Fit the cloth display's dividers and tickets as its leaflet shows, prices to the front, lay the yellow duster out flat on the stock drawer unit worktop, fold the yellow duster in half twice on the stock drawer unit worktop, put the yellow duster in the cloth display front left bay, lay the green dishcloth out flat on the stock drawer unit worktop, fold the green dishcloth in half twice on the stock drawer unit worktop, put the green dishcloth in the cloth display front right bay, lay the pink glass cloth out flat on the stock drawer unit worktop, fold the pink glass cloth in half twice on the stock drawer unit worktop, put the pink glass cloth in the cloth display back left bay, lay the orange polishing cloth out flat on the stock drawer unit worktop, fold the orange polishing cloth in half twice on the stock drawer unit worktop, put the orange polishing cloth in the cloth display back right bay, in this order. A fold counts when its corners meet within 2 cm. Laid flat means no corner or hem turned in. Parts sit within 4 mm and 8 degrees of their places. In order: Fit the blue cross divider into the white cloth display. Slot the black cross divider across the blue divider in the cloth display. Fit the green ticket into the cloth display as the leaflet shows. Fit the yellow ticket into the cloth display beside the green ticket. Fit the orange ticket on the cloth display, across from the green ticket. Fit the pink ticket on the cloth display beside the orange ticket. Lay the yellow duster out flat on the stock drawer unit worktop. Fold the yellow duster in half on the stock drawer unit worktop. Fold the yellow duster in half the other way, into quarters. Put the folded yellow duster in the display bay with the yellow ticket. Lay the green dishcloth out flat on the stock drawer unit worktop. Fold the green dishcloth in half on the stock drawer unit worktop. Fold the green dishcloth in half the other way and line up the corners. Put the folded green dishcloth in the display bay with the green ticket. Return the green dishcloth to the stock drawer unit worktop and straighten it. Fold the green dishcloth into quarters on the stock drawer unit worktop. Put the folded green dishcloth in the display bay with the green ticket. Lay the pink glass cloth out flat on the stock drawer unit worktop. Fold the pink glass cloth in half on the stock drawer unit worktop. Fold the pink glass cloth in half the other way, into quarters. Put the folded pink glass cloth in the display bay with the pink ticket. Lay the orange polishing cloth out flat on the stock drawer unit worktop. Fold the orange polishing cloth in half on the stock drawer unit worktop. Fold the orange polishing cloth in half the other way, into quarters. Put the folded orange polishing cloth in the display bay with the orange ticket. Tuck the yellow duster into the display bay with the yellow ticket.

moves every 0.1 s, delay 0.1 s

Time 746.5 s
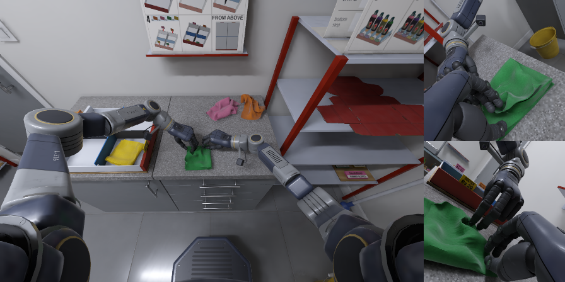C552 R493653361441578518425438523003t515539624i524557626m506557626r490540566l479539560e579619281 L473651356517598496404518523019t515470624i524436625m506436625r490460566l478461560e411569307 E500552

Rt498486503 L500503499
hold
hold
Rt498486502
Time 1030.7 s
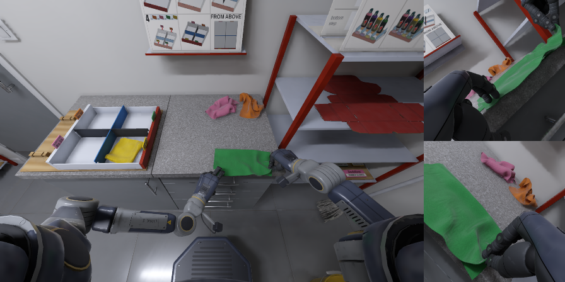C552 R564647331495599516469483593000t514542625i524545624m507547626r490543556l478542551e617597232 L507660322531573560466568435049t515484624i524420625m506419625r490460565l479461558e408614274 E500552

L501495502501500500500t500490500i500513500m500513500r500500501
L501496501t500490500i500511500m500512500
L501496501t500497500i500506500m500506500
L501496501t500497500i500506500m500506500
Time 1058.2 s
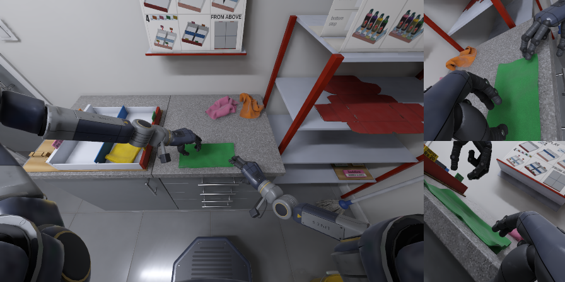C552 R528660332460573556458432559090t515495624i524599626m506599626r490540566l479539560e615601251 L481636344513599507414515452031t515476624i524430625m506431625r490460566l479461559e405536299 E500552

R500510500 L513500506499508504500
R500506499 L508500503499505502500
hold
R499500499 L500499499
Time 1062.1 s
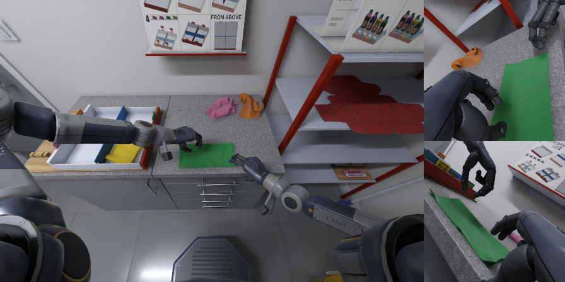C552 R528647330459580544445440558072t515504625i524591626m506590626r490540566l479539559e621590251 L479639349520597513420524446023t515471624i524433625m506433625r490460566l479461559e396549295 E500552

R490489522496496496500t500510500i500490500m500488500e495504523 L493503505503495497500t500496500i500506500m500505500
R487492524496496496500t500510500i500490500m500488500e487522512 L494503504502495497500t500497499i500503499m500502499
R487492524496496496500t500509500i500489500m500488500e482529509 L494503504502495497500t500492498i499504499m500504499r500500497l500500498
R489493523496496495500t500509500i500487500m500487500e484520518 L494503503503495497500t500501500i500501500m500501500r499500500l501500500
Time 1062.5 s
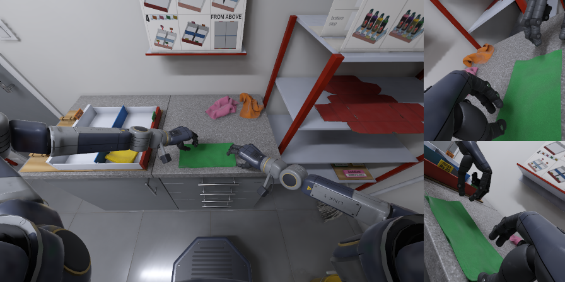C552 R523642339461585535437448557043t515517625i524577626m506574626r490540566l478539560e616597258 L476640351524595519426530440014t515467624i524438625m506438625r490460566l479461560e391556290 E500552

R489494523496496495500t500510500i500486500m500487500e489504530 L495503504503495497500t500497500i500503500m500502500r500500499l500500499
R491498523497498497500t500511500i500488500m500494500e491497532 L496505506503495497500t500502502i501501501m500502501r500500502l500500501
R493503524498499498500t500512499i500492499m500494499 L496507508503494497500t500499500i500501500m500501500r500500501
R495506524499500498500t500502499m500497499 L495507509503494498500t500493498i499504499m500504499r500500499l500500499
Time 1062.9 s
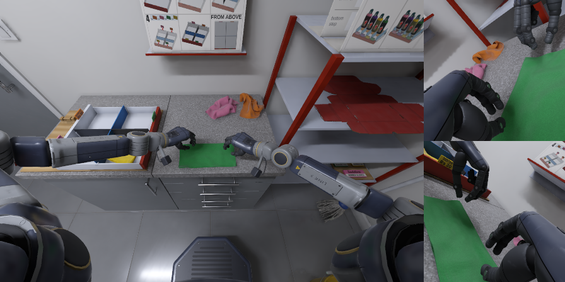C552 R519641350465589528431455557017t515529625i524561626m506561626r490540566l478539560e612597271 L474642354526593525432536436010t515465624i524440625m506441625r490460565l479461559e387567286 E500552

R496507523t501505498i499495498m500493498r500501498l501500499 L496506509502494498500t500498500i500502500m500501500r499500500l501500500
R497506518500500499500t500503500i500498500m500498500r500501500l501500500 L497505508502495498500t500494499i500503499m500503499r500500499l500500499
R498503512500500499500t500502501 L498504505502497498500t500502500i500499500m500500501r500500501l500500501
R500501506t500501501r500500501 Lt501495498i499503499m500504499r500500499l500500499
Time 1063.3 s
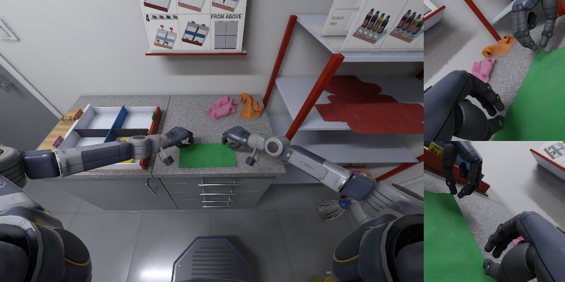C552 R517644359467590527430457557006t515535624i524557625m506556625r490541565l479539559e608597278 L473645358527592530438540432002t515460623i523444625m506443624r490460565l479461559e387575282 E500552

Rt500502500i500499500m500499500 Lt500501500i500499500m499500500r500500501l500500501
Rt501509497i499495498m500496498r500500498l500500498 Lt500494498i500503499m499503498r500500499l501500499
Rt500501500i500499500m500501500r500499500l499500500 Lt501489497i499505499m499504498r500500497l501499497
Ri500501501m500502501r500500501l500500501 Lt501488496i499506499m500505498l501499497 B499500500
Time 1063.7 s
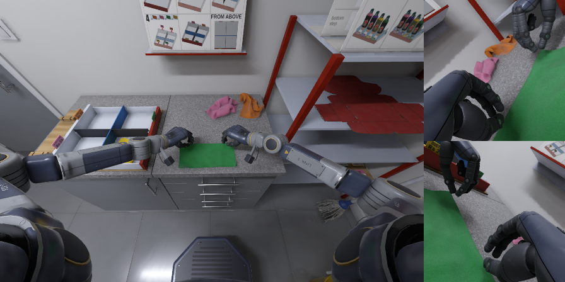C552 R517644360467590527430457557000t516540623i523554624m506554624r490541565l479539559e608597279 L473645359527591530439541432000t516457622i523445624m506446624r490460565l479461558e387576282 E500552

Rl500500501 Li499504499r500500497l501500497 B490500500
Ri500501500 Lt499509503i501498501m501496502r500500502l500501503 B475500500
Lr500500502l500501503 B463500500
Ll500500502 B461500500
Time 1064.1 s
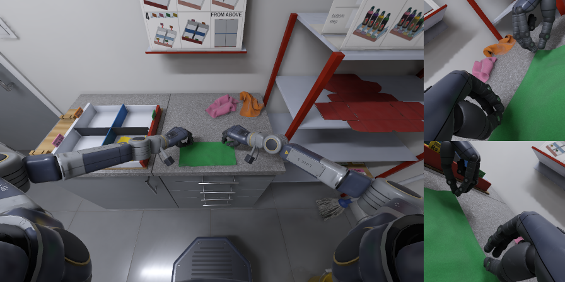C553 R517645359467591526430458558005t515537624i524556626m506557625r490540566l479539560e608597275 L473646357527592530439540432000t516455622i523445625m506447624r490460562l479461556e387576279 E500552

Lr500500502l500500501 B469500500
Ll500500501 B485500500
hold
hold
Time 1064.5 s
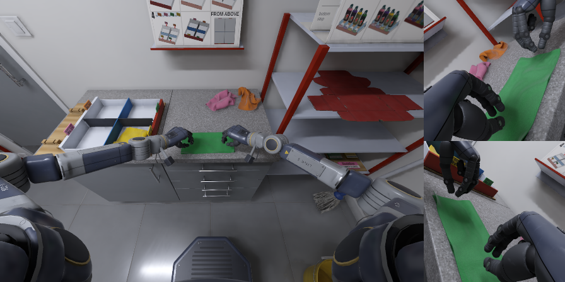C552 R517643362467590528430457557005t515537624i524557625m506557625r490540566l479539560e607598283 L473644361527591531439542432004t515463624i524444625m506443625r490460565l479461559e387576287 E500552

hold
hold
hold
hold
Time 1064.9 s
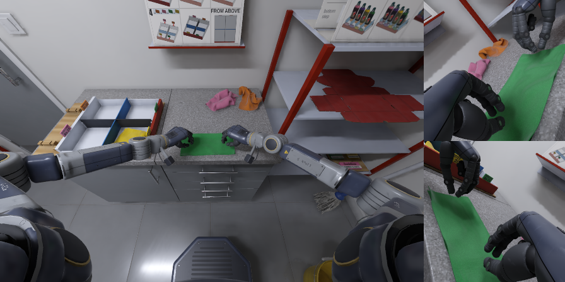C553 R517645360467590527430457557005t515537624i524557625m506557625r490540566l479539560e608597278 L473645358527591530439541432005t515463624i524444625m506443625r490460566l479461559e387576281 E500552

L500500500500499500500
hold
hold
R502502497 L498502497
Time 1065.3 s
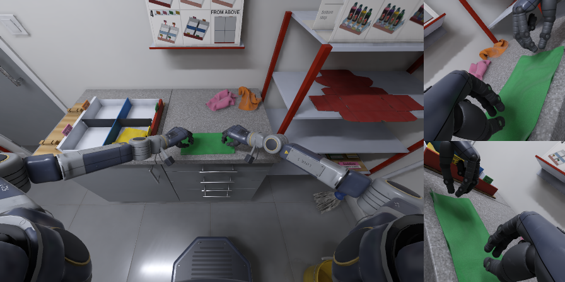C552 R517645360467590527430457557005t515537624i524557625m506557625r490540566l479539560e608597279 L473645359527591530440541432005t515463624i524444625m506443625r490460566l479461559e387576282 E500552

R505504495 L496504495
R507507494 L494507494
R508510495 L493510494
R508512496 L493512495
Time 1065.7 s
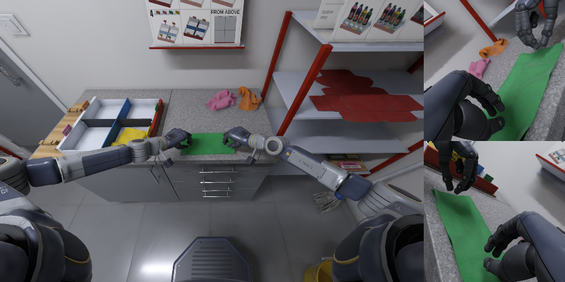C552 R519647359467590527430457557005t515537624i524557625m506557625r490540566l479539560e608600275 L471648357527591531440541432005t515463624i524444625m506443625r490460566l479461559e386579279 E500552

R506512497 L494511496
R504510497 L497508497
R502507497 L498505498
L499503498
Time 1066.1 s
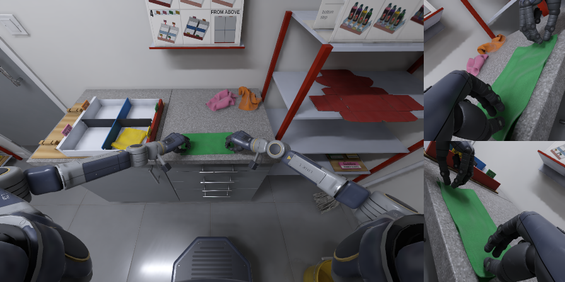C552 R522652358467590527430457557005t515537624i524557625m506557625r490540566l479539560e607603272 L469652356527591531440541432005t515463624i524444625m506443625r490460566l479461559e386582277 E500552

hold
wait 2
R500500499
L500500499
R500501499 L500501499
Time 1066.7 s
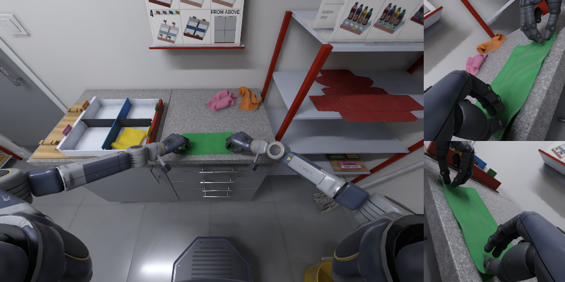C552 R522653358467590527430457557005t515537624i524557625m506557625r490540566l479539560e606604272 L468653356527591531440541432005t515463624i524444625m506443625r490460566l479461559e386583276 E500552

R500501499 L500501499
R500501498 L500501499
R500501496 L500502498
R500502494 L500502496
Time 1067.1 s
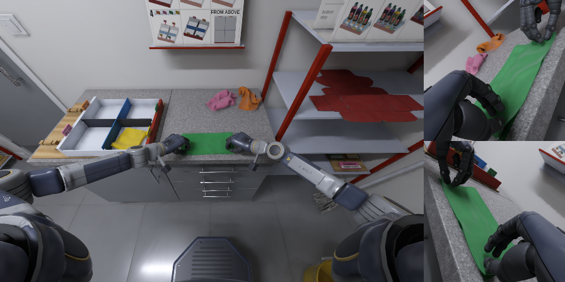C552 R522653358467590527430457557005t515537624i524557625m506557625r490540566l479539560e606605271 L468653356527591531440541432005t515463624i524444625m506443625r490460566l479461559e386584276 E500552

R500502493 L500501494
R500501492 L501501493
R500501491t500497501 L501501493
R500501490t500496501 L500501493t501503501
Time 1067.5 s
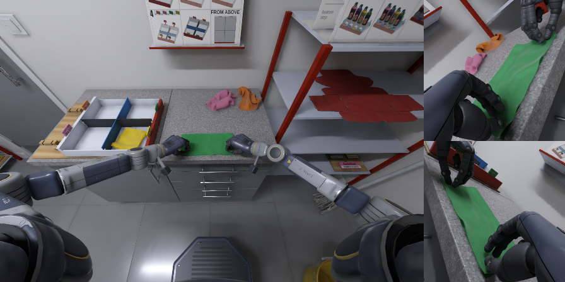C552 R522654355467590527430457557003t515539624i524557625m506557625r490540566l479539560e607605269 L469654354527591531440541432003t514461624i524444625m506443625r490460566l479461559e385585274 E500552

R500501490 L500501493
R500501491t500495502 L500501493t501504501
R500501492 L500501494t501505501
R500501494t501494502 L500501496
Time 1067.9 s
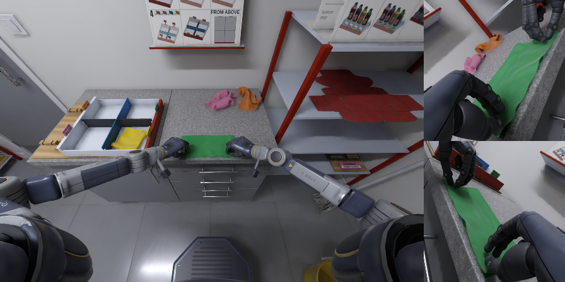C552 R522654352467590528430457557003t515539624i524557625m506557625r490540566l479539560e608604268 L468654352527591531440541432002t515461624i524444625m506443625r490460566l479461559e385586273 E500552

R500501495t501493502 Lt501506501
L500501498t501506502
Rt501492501 Lt501507502
hold
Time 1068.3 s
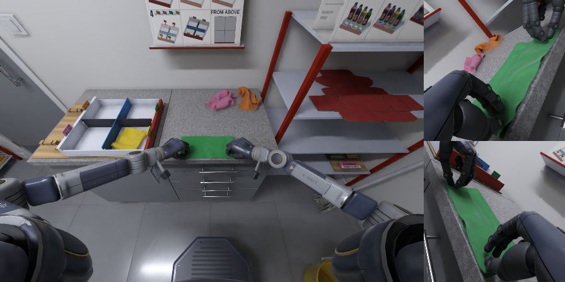C552 R522654351467590528430457557003t515539624i524557625m506557625r490540566l479539560e609604267 L468654351527591531440541432003t515461623i524444625m506443625r490460566l479461559e385586272 E500552

Lt500508502
Rt501493502
R500500498t500493502 L501499499
R500495498499500499500 L501494499t500509502
R501491497t500491502i500502500m500502500 L501489500499501501500t500508502i500499500m500499500
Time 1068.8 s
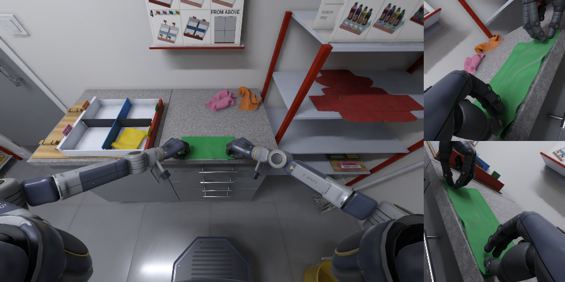C552 R522653350467590527430457558006t515536624i524557625m506557625r490540566l479539560e610602267 L469654350527591531440541432005t515464624i524444625m506443625r490460566l479461559e384585272 E500552

R501488495500501501500 L502483501
R504490491503502503500t500494499i500509500m500508500 L505481502498503503500t500500499i500496500m500497500
R507496486505503505500t500497499m500508500 L509482505495506505500t500497498m500497500
R510501483506504507500t500499499 L511483508494508506500t500500499i500495500m500495500
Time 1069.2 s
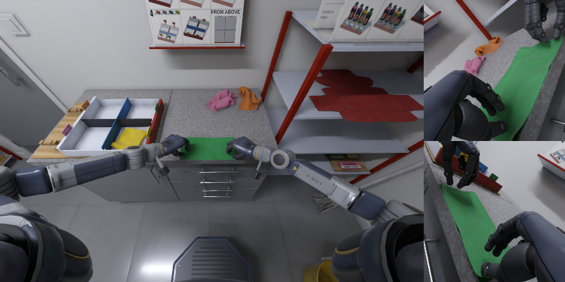C552 R523649348466589530433454558020t515527625i524562625m506562625r490540566l479539560e612603261 L470647351525593527436536433013t515469625i524441625m506441625r490460566l479461559e386569282 E500552

R510503482507504508500t500493499i500510500m500510500 L511484510494508507500i500496500
R508505486507503507500t500495499i500507500m500506500 L512486509494509507500t500504500i500495500m500495500
R505507493506503506500t500488500i500513500m500513500 L514488509495510506500
R504510498505503505500t500496500i500504500m500504500 L516491510496511505500t500505500i500495500m500495500
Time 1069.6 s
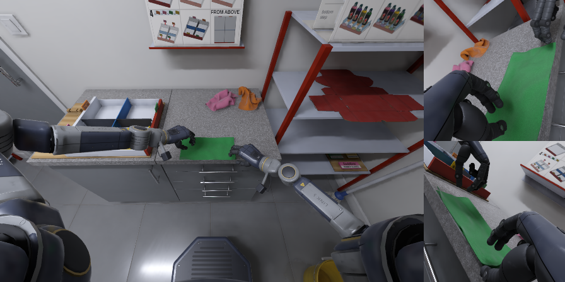C552 R527651342458581540442442557036t515522624i524572625m506572625r490540566l479539560e600617239 L475641355518597515424523439020t515471625i524436625m506436625r490460566l479461559e399546298 E500552

R503511500505504505500t500490500i500510500m500510500 L517493510497511505500
R503510500505503504500t500495500i500504500m500504500e475514486 L515494508497509505500t500503500i500497500m500497500
R502506499504502503500t500487500i500512500m500512500e485507492 L511495505498507504500t500502500
R501504498 L506496503499505502500
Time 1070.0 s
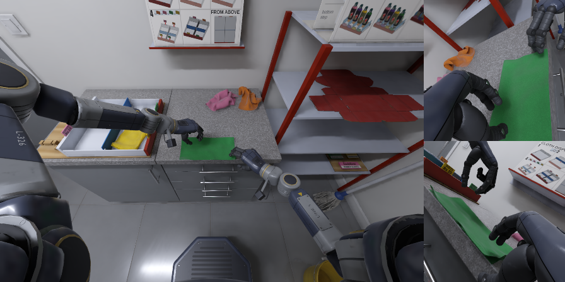C552 R528655342454575549449433555055t515512624i524582625m506582626r490540566l479539560e589624232 L481638359513599508414515450028t515475625i524431625m507431625r490460566l479461559e414537305 E500552

L502498500
R500500499500500500500
hold
hold
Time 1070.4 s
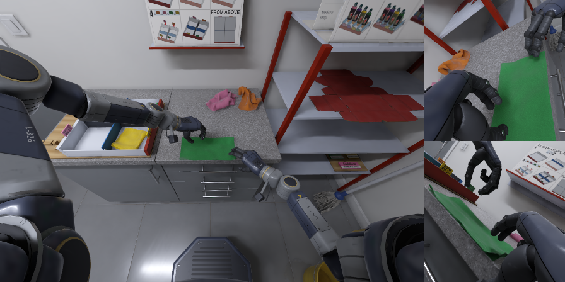C552 R528656342454574550450432554072t515503624i524590625m506590626r490540566l479539560e588624232 L482638360512599507413513453029t515475625i524431625m507431625r490460566l479461559e415536306 E500552

R500504499
R500508500e498502502
R500510500e499501503
R500509500e499501503
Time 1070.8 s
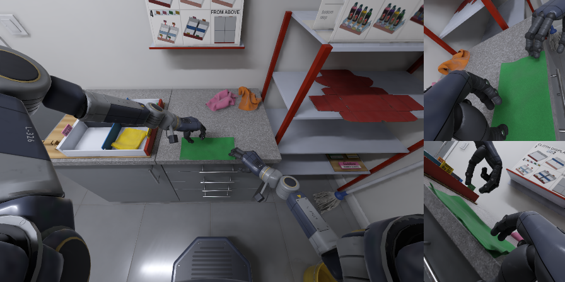C552 R528658343454574549450432555072t515503624i524590625m506590626r490540566l479539560e588625232 L482638360512599507413514453029t515476625i524431625m507431625r490460566l479461559e415536306 E500552

R500509499e498501502
R500508499e499501502
R500505499e500501502
Re500501501
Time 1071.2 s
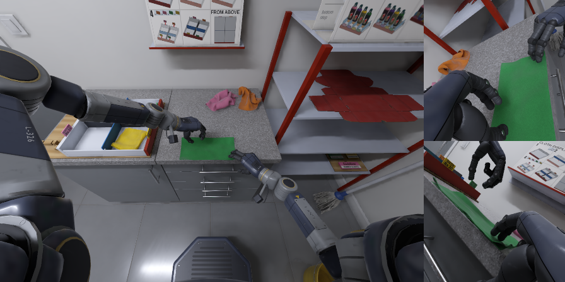C552 R528662343454574549450432555072t515503624i524590625m506590626r490540566l479539560e587625233 L482638360512599507413514453029t515476625i524431625m507431625r490460566l479461559e415536306 E500552

R500500499
L500499499
hold
R500501499
R500502499
R500502499
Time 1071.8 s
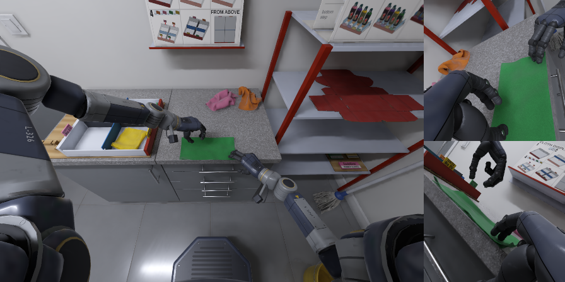C552 R528662343454574550450432554072t515503624i524590625m506590625r490540566l479539560e587625233 L482637360512599507413514453029t515476625i524431625m507431625r490460566l479461559e415536306 E500552

hold
Rm500499500
R499501498
R499500496
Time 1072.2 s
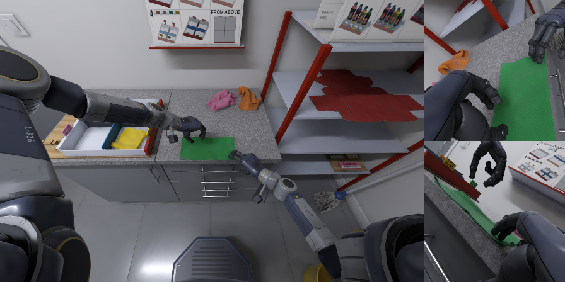C552 R528663343454573550451432554073t515503624i524591625m506591625r490540566l479539560e586626233 L482637360512599507413514453029t515476625i524431625m507431625r490460566l479461559e415536306 E500552

R499500494
R500501492m500498500
R500501491
R500500492i500498501m500497500
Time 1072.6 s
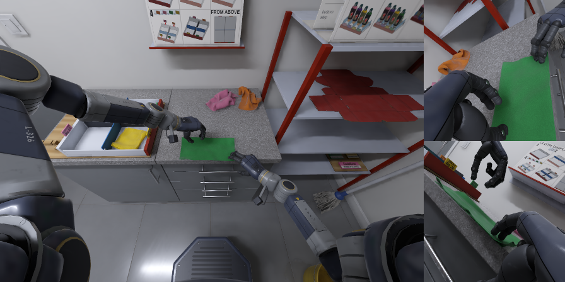C552 R528663340454574550451432554074t515503624i524591625m506592625r490540566l479539560e587625230 L482637360512599507413514453029t515476625i524431625m507431625r490460566l479461559e415536306 E500552

R500500493
R500500495
Ri500498500m500497500
hold
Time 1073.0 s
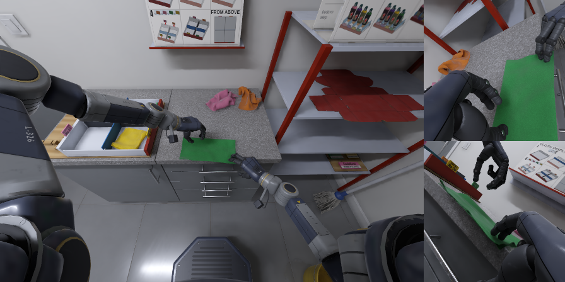C552 R528663338454574550451432554073t515503624i524590626m506591625r490540566l479539560e587624229 L482637360512599507413514453029t515476625i524431625m507431625r490460566l479461559e415536306 E500552

Rm500497500
Rt500504500i500497500m500494500
R497497501t500505500e504499504
R494494504501501500500t500508500i500493500m500491500e506498507
R494493504t500510500i500490500m500489500e507497508
R496494502t500503500i500500499m500499500r500500499e507497507
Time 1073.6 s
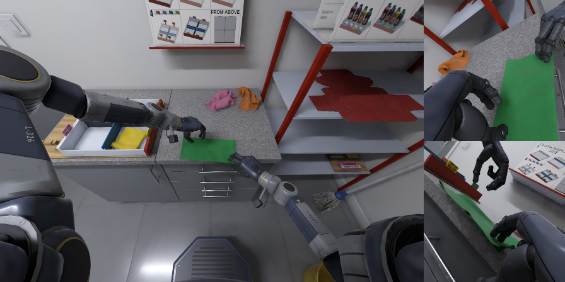C552 R527661340454573550451432554060t515509624i524584626m506584625r490540566l479539560e590624231 L482637360512599507413514453029t515476625i524431625m507431625r490460566l479461559e415536306 E500552

R497495501t500509499i500497499m500497499r500500498l500500498e506498506
R496494501t500504500i500493500m500493500r499500500l501500500e506498506
R496494501t500511500i500488500m500488500r500500501l500500501e507497507
R497495501t500510500i500488500m500489500r500500501l500500501
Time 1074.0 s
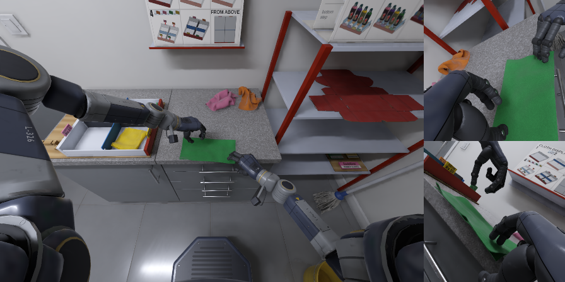C552 R525659341454573550451432554044t515518624i524577625m506577625r490540566l479539559e593622234 L482637360512599507413514453029t515476625i524431625m507431625r490460566l479461559e415536306 E500552

R497495501t500510500i500488500m500488500
R497495500t500503500i500495500m500495500
R497496500t500502500i500495500m500495500
R497497500t500503500i500495500m500495500
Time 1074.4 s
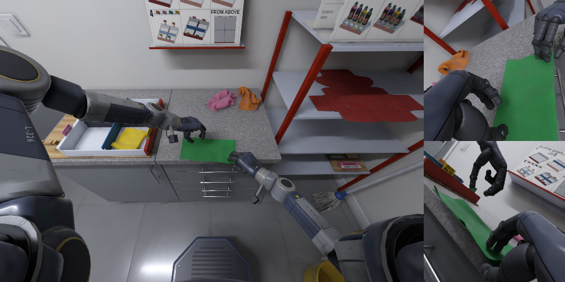C552 R524657341454573551451432554023t515527624i524565625m506565625r490540566l479539560e594622235 L482637360512599507413514453029t515476625i524431625m507431625r490460566l479461559e415536306 E500552

R498497500t500504500
Rt500504500i500495500m500495500
Rt500504500i500495500m500495500
Rt500504500i500495500m500495500
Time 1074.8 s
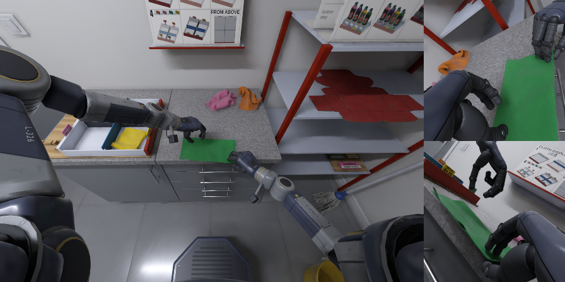C552 R523656342454573551451432554013t515531624i524559626m506559625r490540566l479539560e594621235 L482637360512599507413514453029t515476625i524431625m507431625r490460566l479461559e415536306 E500552

Rt500505500i500494500m500495500
Rt500505500i500494500m500495500
Rt500505500i500494500m500495500
Rt500506500i500493499m500494500
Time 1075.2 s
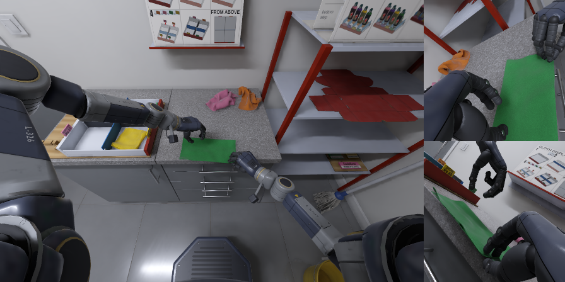C552 R523656342454573551451432554003t515535625i524553626m506554626r490540566l479539560e594621235 L482637360512599507413514453029t515476625i524431625m507431625r490460566l479461559e415536306 E500552

Rt500507500m500493499
Rt500508499m500497498
Rt500508498i499497499m499493497 L503500500500501500500
Rt501515495i497494498m499490495r500500498l500500498 L511500502500504501500
